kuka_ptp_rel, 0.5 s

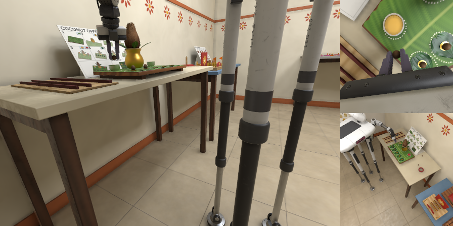R joints -38 96 90 132 99 71 -41, 601 -231 880, 20 -28 -94, -82 -57 -1, 19. Torso joints 595. Base. Camera 243 496 866, 15 -93 -33, -99 -14 -5

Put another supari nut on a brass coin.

PTP_REL {A1 21.09, A2 3.80, A3 -1.00, A4 4.31, A5 3.18, A6 10.24, A7 -40.41}
GRIP(13.1)
